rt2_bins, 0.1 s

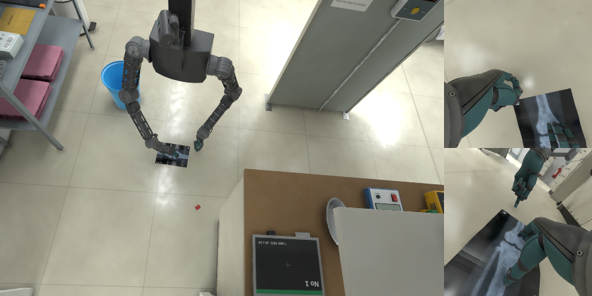R 343 -1 22, -1 7 -100, -5 100 7, 94, tips 15 -8 124, 21 100 126, 4 102 125, -13 103 121. L 272 148 66, 29 -69 -67, 27 -61 75, 0, tips 33 -78 94, 29 -110 122, 6 -40 64, -10 -37 59. Base. Camera 1106 244 1910, -43 6 -90, -16 98 15

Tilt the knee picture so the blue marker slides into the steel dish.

0 128 126 130 137 129 128 5 128 128 128 128 128 128 128 128 128 128 128 128 137 122 129 122 125 129 255 128 128 128 128 128 128 128 128 128 128 128 128 128 128 128
